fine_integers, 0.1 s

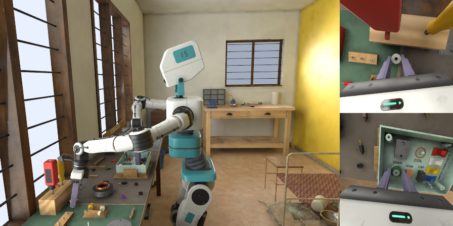R 323 74 54, 0 0 -100, 2 -100 0, 36. L 551 435 21, 20 6 -98, 28 -96 0, 33. Base. Camera 43 1364 576, 6 -99 -15, -100 -6 -2
32345,7426,5440,31368,364,-5,3559,55108,43471,2063,-30617,-4367,-3293,3286,0,0,0

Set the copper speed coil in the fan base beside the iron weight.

32348,7425,5430,31361,358,-22,5059,55116,43481,2062,-30631,-4377,-3322,28,-7,-1,-1
